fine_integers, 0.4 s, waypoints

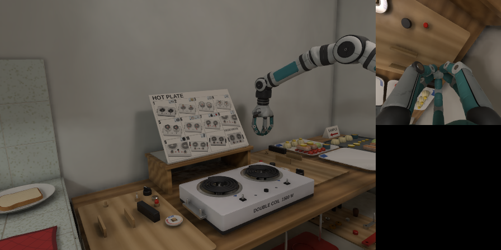R 776 69 155, 10 -4 -99, 87 -47 11, 20, tips 0 -17 147, 17 -5 146, 11 15 147, -11 15 147, -18 -5 147. Base. Camera -168 1035 446, 86 -48 -18, -49 -87 -5
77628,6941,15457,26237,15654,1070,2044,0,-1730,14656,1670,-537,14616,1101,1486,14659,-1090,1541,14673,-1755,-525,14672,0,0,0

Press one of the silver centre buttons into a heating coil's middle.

69542,14979,15457,28296,11478,683,649,0,-846,14198,558,-178,14009,246,441,14032,-243,413,13942,-356,-325,13972,-1,10,1
